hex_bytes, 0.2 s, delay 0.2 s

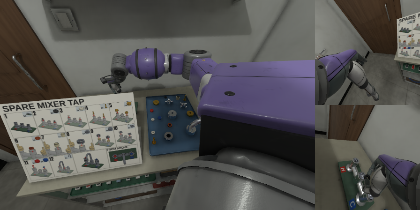R -230 363 480, 0 100 -1, -69 1 72, 6, tips 18 32 107, 18 61 108, 7 45 66, -10 42 58. L -424 165 -171, 0 100 0, 86 0 -51, 96, tips 15 12 123, 21 -106 124, 4 -106 125, -13 -107 122. Base. Head -59 43. Camera 485, 0 68 74, 100 0 0

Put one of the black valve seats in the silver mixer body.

91F94786E800800800FA9800800800800800800800800800800800800800800800800800800000800800800800800800800800800800800800800800800800800
